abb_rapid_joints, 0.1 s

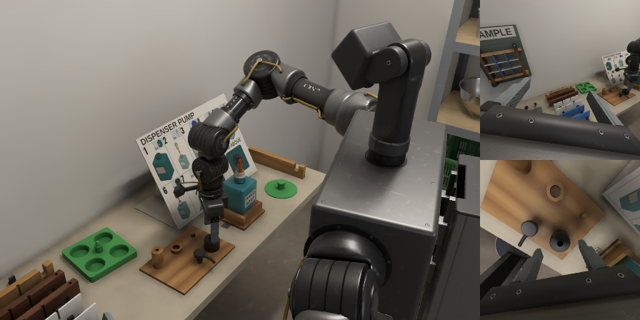R joints 96 30 -123 106 -59 -3 -55, 492 -243 855, 1 0 -100, 61 -79 0, 70. L joints -12 47 55 139 -59 8 -117, 424 392 1167, 83 -56 -7, -54 -76 -36, 110. Torso joints 755. Camera 14 769 1758, 31 -80 -52, -93 -37 1
T_ROB_R: MoveAbsJ [96.2,30.4,-123.2,105.5,-59.3,-2.8,-54.9], vmax, fine, tool0;
T_ROB_R: g_MoveTo 69.6;
T_ROB_L: MoveAbsJ [-11.8,47.3,54.8,138.6,-59.1,8.5,-116.5], vmax, fine, tool0;
T_ROB_L: g_MoveTo 110.0;
Set_torso [755.1];

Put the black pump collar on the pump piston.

T_ROB_R: MoveAbsJ [95.3,29.7,-123.6,104.5,-59.0,-3.2,-56.3], vmax, fine, tool0;
T_ROB_L: MoveAbsJ [-11.8,47.3,54.9,138.6,-59.1,8.6,-116.5], vmax, fine, tool0;
